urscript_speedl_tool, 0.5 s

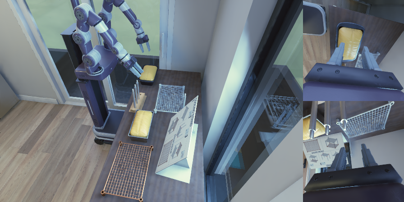R -96 721 1029, 64 74 -22, 32 0 95, 42. L -64 757 1423, 27 96 -12, 95 -28 -15, 49. Base. Camera 1851, -2 69 72, 100 2 0

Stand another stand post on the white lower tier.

speedl(in_tool([0.213, 0.008, 0.047, 0.26, 0.09, 0.30]), a=5) # right
rq_move(140) # right
speedl(in_tool([0.000, -0.001, 0.000, 0.00, 0.00, 0.00]), a=5) # left
rq_move(122) # left
set_base([0.000, 0.000, 0.000])
